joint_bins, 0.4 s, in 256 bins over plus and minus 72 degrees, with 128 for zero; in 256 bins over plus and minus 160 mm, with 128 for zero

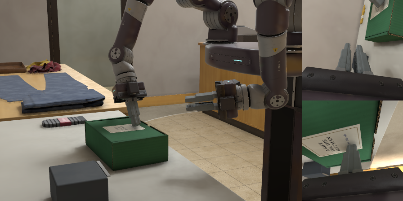R joints -12 63 2 94 -118 -34 42, 474 13 898, -4 49 -87, -100 -6 1, 0. L joints 40 33 74 95 -65 -93 74, 380 192 983, 89 -44 -12, -14 -1 -99, 13. Torso joints 799. Base. Camera 856 1122 1204, -36 -91 -20, -93 37 -1

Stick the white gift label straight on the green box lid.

128 129 128 127 128 128 128 1 127 128 128 128 129 128 128 36 128 128 128 128
